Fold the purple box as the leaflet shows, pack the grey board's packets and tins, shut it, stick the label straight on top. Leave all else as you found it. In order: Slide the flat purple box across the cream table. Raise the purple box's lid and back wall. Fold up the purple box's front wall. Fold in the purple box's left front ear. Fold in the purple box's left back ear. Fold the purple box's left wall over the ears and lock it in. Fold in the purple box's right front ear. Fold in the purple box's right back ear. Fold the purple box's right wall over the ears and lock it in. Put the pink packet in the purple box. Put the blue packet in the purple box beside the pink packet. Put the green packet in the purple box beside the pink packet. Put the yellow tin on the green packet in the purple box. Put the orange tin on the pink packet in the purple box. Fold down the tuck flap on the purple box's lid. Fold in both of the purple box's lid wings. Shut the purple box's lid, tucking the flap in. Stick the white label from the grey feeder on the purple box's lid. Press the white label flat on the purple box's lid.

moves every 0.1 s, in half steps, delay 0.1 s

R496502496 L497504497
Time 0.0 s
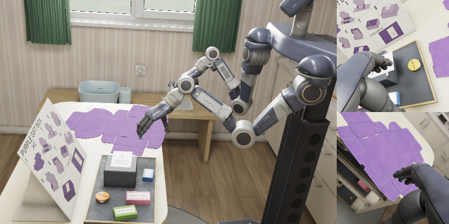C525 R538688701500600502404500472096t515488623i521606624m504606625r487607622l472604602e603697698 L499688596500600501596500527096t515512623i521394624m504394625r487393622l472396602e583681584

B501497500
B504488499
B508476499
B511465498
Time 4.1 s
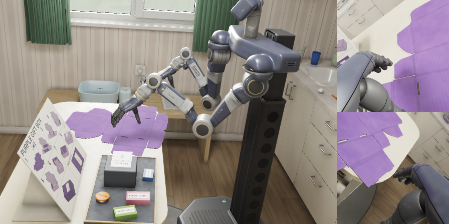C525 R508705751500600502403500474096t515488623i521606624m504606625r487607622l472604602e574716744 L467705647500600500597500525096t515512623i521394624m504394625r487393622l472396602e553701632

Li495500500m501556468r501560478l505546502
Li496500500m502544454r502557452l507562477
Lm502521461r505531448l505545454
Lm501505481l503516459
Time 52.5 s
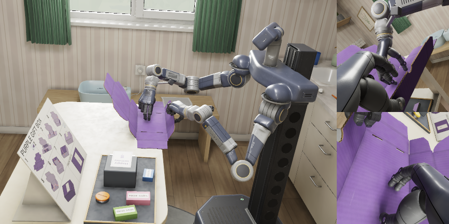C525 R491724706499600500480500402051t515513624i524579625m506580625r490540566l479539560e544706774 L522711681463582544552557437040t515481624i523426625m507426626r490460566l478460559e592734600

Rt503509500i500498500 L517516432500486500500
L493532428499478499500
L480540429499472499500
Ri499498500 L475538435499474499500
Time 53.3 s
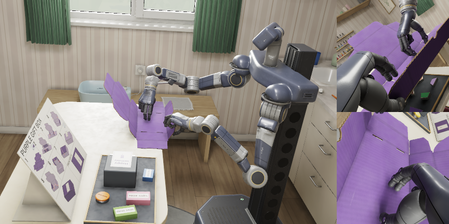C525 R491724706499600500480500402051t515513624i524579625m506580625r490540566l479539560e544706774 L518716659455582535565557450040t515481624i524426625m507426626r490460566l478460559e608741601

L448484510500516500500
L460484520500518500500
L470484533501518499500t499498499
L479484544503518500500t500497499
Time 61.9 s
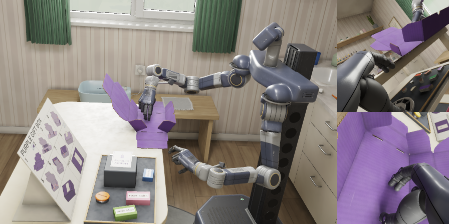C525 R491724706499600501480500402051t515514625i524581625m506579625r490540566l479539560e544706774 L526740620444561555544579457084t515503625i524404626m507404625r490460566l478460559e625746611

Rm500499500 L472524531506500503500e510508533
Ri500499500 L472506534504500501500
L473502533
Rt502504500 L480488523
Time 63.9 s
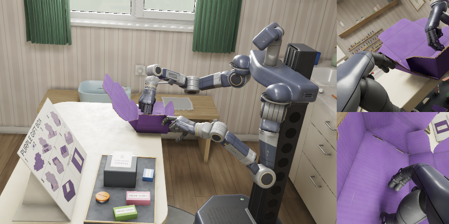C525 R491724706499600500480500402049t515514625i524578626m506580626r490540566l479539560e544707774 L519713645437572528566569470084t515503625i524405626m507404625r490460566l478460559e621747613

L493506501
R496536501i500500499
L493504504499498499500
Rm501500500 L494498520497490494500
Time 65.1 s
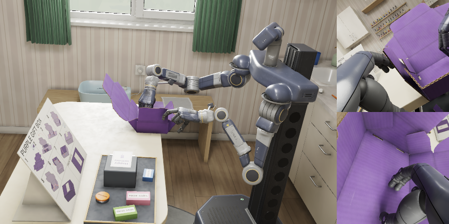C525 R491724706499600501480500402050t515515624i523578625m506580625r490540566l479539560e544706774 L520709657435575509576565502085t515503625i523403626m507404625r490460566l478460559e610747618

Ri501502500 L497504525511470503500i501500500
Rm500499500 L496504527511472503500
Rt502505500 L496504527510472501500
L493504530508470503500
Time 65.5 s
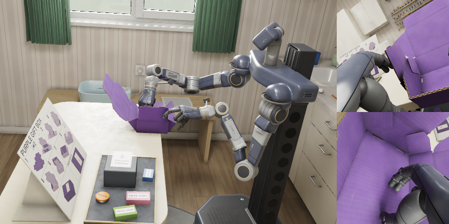C525 R491724706499600501480500402049t515515624i524579625m506579625r490540566l479539560e544706774 L520709662432573501571566525085t515503625i524403626m507404625r490460566l478460559e603746621

L490502533506472503500i501501499
Rt502504500 L482498521504482499500
Ri500502501m500499501 L472496508503492494500
L467494501503500492500
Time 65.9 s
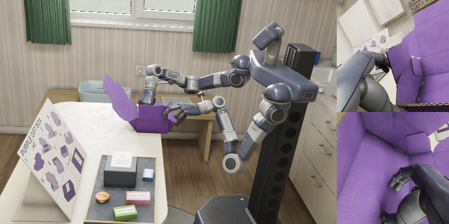C525 R491724706499600501480500402049t515515624i524579625m506579625r490540566l479539560e544706774 L518708667432573492565565541084t515503625i524404625m507404625r490460566l478460559e590742626

L467492499501504490500e460478506
L467492499t501499500
L467494499500504497500
Ri500503500 L469496500499504501500i500499501
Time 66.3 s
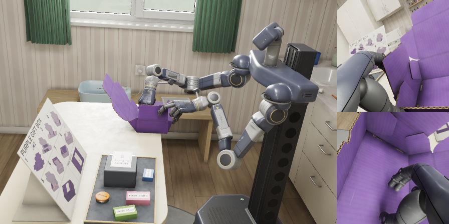C525 R491724706499600500480500402049t515515624i524579626m506579625r490540566l479539560e544707774 L513705667436576494569561540086t514505624i524404625m507404625r490460566l478460559e583738626

L469498500497504503500t502497500
L476500504493514501500t502496500
L484502507492524500500i499501500
Rm501500500 L489504508492528497500t503495501
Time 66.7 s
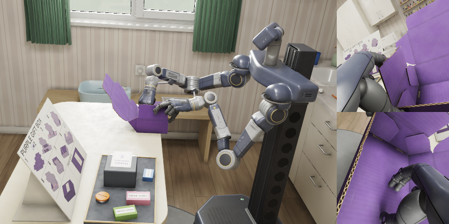C525 R491724706499600500480500402049t515515624i524579626m506579625r490540566l479539560e544707774 L509704668435576497571562533087t514505624i524403626m507404625r490460566l478460559e582737625

L487506510492530494500
L487506510493530490500i501500500
Ri501503500 L486508511493528487500t502495501
L483510511492526483500e476480484
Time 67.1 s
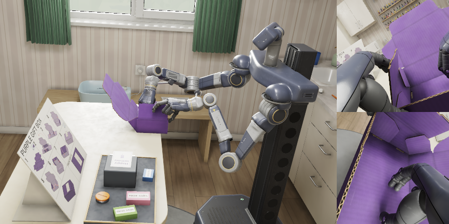C525 R491724706499600500480500402049t515515624i524579625m507579625r490540566l479539560e544707774 L508704670439579507579560513085t515504624i522404626m507404625r490460566l478460559e583737621

L483510511492524480500i502499500e466474486
Rt501503500 L483512511492522477500t501495501
Ri500503500m499500500 L484514513490520476500i503500499
Rt501503501 L484516513489518475500t501494501
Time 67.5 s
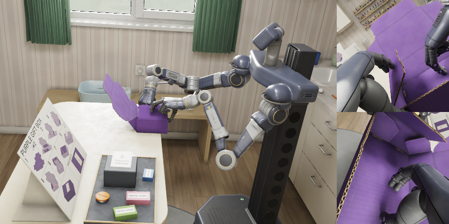C525 R491724706499600500480500402050t515515624i524579625m507579625r490540566l479539560e544707774 L506705672453588511588548495086t516504624i523403626m507404625r490460566l478460559e578732617

Rm499501501 L483516511490516473500
L487514507493510482500
L492512506i502500501
Ri500501501 Lt500494501i502501501
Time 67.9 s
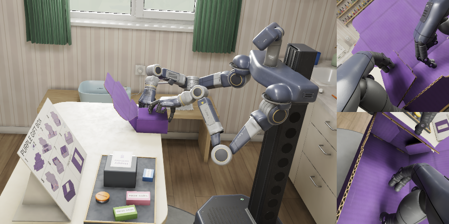C525 R491724706499600501480501402050t515514625i524581625m506579625r490540566l479539560e544706774 L505707673466594509592535484085t516503624i524403624m507404625r490460566l478460559e571726617

Lt500494501
R496534501m501502501
R496524501i501500500e521510524 Lt500494501i502502501
R497512500499502499500
R499500501499504499500t502503500 Lt499494501
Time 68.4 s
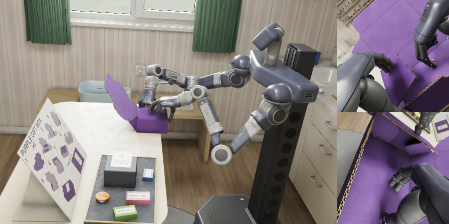C525 R491724706499600500480500402050t515515625i524581626m506579626r490540566l479539560e544706774 L505707673466593509592535485085t516503624i524403625m507404625r490460566l478460559e571727617

R500482500t503498500i500503500m501506500
R499444499t501489500i499509500m500512500 Li500504501
R499414499499502499500t499488500m500509500
R496402499497506500500t498492499m499504499e490446518 Lt500498500i500506501
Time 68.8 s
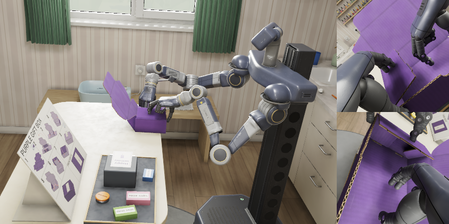C525 R491720707500600500478500402053t517515625i524583626m507583626r490540566l479539560e543703775 L505707674466594509592535484083t515500625i525401625m507404625r490460566l478460559e571726617

R494404497496512501500e493444521 Lt500499500
R493408496492522503500e500454523 Lt501500500i499506500
R493414496489528506500e504460524 Li499506500
R493420496489530506500 Lt500501500i499506501
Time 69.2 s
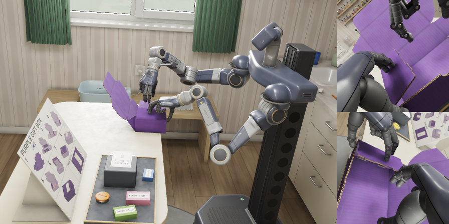C525 R491696706498600496468496405070t515505624i524589626m506590625r490540566l479539560e539692775 L505707674466594509592535484082t515500625i525402625m507404625r490460566l478460559e571726617

R492426494489532506500 Lt500501500
R489430494487532504500 Lt500502500i500506501
R487434493489532506500
R476442490490534504500
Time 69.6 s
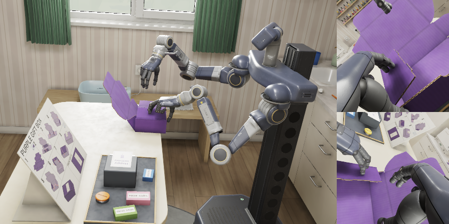C525 R490678705492599489447486417070t515505624i524589626m506590625r490540566l479539560e538685777 L505707674466594509592535484083t515502625i524403625m507404625r490460566l478460559e571726617

R462452484493534501500e499446504
R448466479497534500500
R436478476501534499500
R426484475501534496500
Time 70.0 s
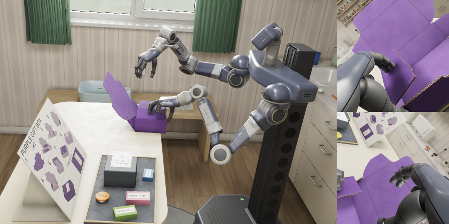C525 R483667703487598487427481434070t515505624i524589626m506590625r490540566l479539560e536675774 L505707674466594509592535484084t515503625i524404625m507404625r490460566l478460559e571726617

R424486475501534496500 Lt500500499
R422488473503534497500
R419490473503534497500e493446456
R417490473503534497500
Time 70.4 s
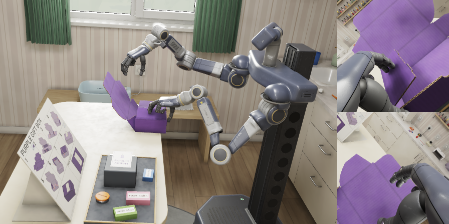C525 R467663698487599492412485455070t515505624i524589626m506590625r490540566l479539560e531665762 L505707674466594509592535484084t515503624i524404625m507404625r490460566l478460559e571726617

R412494472503534497500
R407508472500530497500 Lt500499501
R405528476500524500500
R428558484501514501500 Li499505501
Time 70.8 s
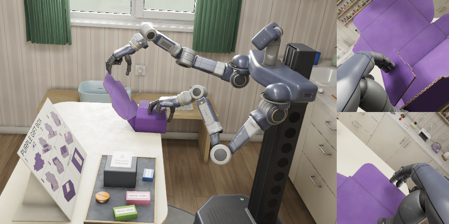C525 R450662693489599496403488479070t515505624i524589626m506590625r490540566l479539560e529656741 L505707674466594509592535484085t515503624i524404625m507404625r490460566l478460559e571726617

R462576490
R503552500e493534581
R538510504
R557484503500498503500 Lt499498500i500504501
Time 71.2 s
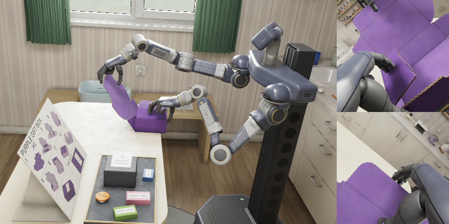C525 R443674692488599497402487485070t515505624i524589626m506590625r490540566l479539560e528661738 L505707674466594509592535484085t515504624i523405626m507404625r490460566l478460559e571726617

R557472500499498504500i500499500
R554474500499500504500
R555476501500500503500
R557478500500498503500e516482555 Li500503500
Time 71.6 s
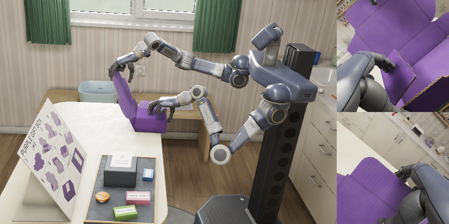C525 R457669693484599497403484485070t515505624i524590626m506590625r490540566l479539560e529663751 L505707674466594509592535484084t515503624i523405626m507404625r490460566l478460559e571726617

R559482500499498504500e517478554
R559486500499500504500
R561490501499500504500
R561494501500500503500
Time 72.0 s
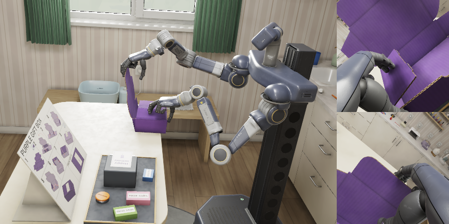C525 R469665694480598497403480485070t515505624i524589626m506590625r490540566l479539560e531662760 L505707674467594509592534484084t515503624i523404625m507404625r490460566l478460559e571726617

R561496501500500503500 Lt500498500i500502500
R559498500e516484533
R557502500500498500500e517480531 Li500502501
R533502499500498500500e513484521 L493508501496504490500t500498501
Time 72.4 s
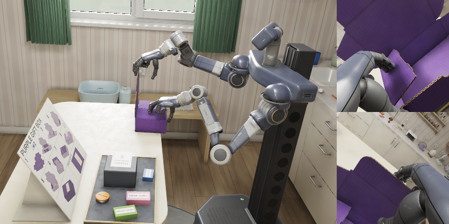C525 R485664695476597496404476485070t515505624i524589626m506590625r490540566l479539560e533662766 L505707674467594509593534484084t515503624i524404625m507404625r490460566l478460559e571726617

R507502499 L490512504492508480500
L487514504490508476500
L490514504492506477500
L494510503494502486500t500499500i501500500
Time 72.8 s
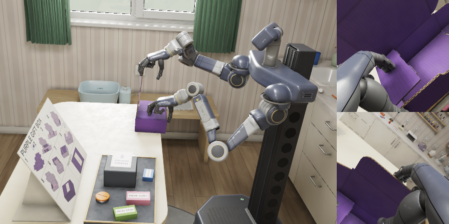C525 R490664695476597496404476484070t515505624i524590626m506590625r490540566l479539560e534662767 L504709674478597505595523479083t515502625i523406626m507403625r490460566l478460559e566722618

Li500498499
hold
Lm500501501
R493498496 Li500499500
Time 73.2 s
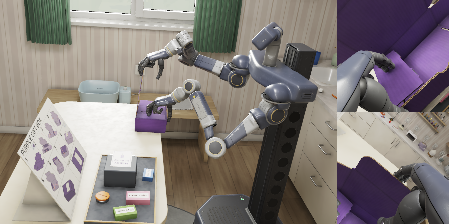C525 R490664695476597496404476484070t515505624i524590626m506590625r490540566l479539560e534662767 L504709674484599503596516478084t515502625i524405626m506403625r490460566l478460559e564720619

R483474494
R479452496
R516462504499494501500
R555484513499488501500e520486540
